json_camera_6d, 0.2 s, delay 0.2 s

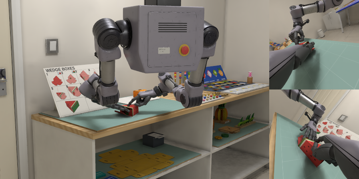R 24 115 2078, -39 91 14, -92 -38 -10, 0, tips 32 78 95, 27 112 120, 5 41 64, -11 37 59, -27 36 54. L -122 164 1994, 19 97 11, -91 22 -36, 30, tips 56 -104 74, 30 -143 97, 5 -154 101, -20 -144 98, -44 -122 85. Base. Camera 1297, 0 -99 -17
{"right": {"position": [0.024, 0.115, 2.078], "rotation": [0.034, 0.169, -0.985, -0.920, -0.379, -0.097], "gripper": 0.000, "thumb": [0.032, 0.078, 0.095], "index": [0.027, 0.112, 0.120], "middle": [0.005, 0.041, 0.064], "ring": [-0.011, 0.037, 0.059], "little": [-0.027, 0.036, 0.054]}, "left": {"position": [-0.122, 0.164, 1.994], "rotation": [0.379, 0.034, -0.925, -0.905, 0.223, -0.362], "gripper": 0.030, "thumb": [0.056, -0.104, 0.074], "index": [0.030, -0.143, 0.097], "middle": [0.005, -0.154, 0.101], "ring": [-0.020, -0.144, 0.098], "little": [-0.044, -0.122, 0.085]}, "base": [0.000, 0.000, 0.000]}

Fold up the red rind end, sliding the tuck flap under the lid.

{"right": {"position": [0.026, 0.102, 2.075], "rotation": [0.033, 0.168, -0.985, -0.929, -0.359, -0.093], "gripper": 0.000, "thumb": [0.032, 0.078, 0.095], "index": [0.026, 0.100, 0.124], "middle": [0.005, 0.041, 0.064], "ring": [-0.011, 0.037, 0.059], "little": [-0.027, 0.036, 0.054]}, "left": {"position": [-0.126, 0.182, 1.995], "rotation": [0.392, 0.140, -0.909, -0.873, 0.367, -0.320], "gripper": 0.030, "thumb": [0.056, -0.104, 0.074], "index": [0.030, -0.142, 0.097], "middle": [0.005, -0.154, 0.101], "ring": [-0.020, -0.145, 0.097], "little": [-0.044, -0.122, 0.085]}, "base": [0.000, 0.000, 0.000]}
